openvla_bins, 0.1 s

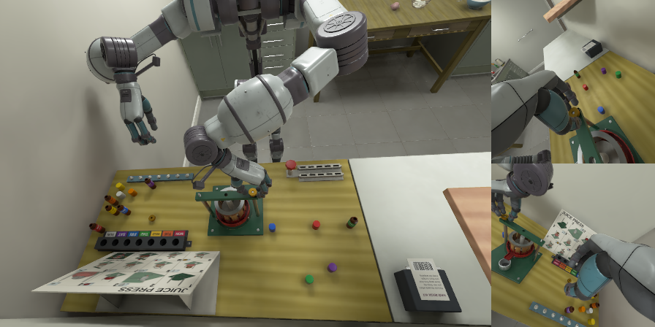R -326 -107 765, 13 58 80, -2 81 -58, 41, tips 21 27 153, 34 89 154, 9 88 155. L 22 91 734, 12 55 82, -99 2 13, 27, tips 22 -34 153, 34 -82 154, 9 -80 155. Base. Camera 899, -13 -55 -82

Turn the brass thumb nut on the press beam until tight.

128 128 128 128 128 128 87 128 128 128 128 128 128 128 128 128 128 128 128 128 128 128 43 128 127 128 128 129 128 128 127 128 128 128 128
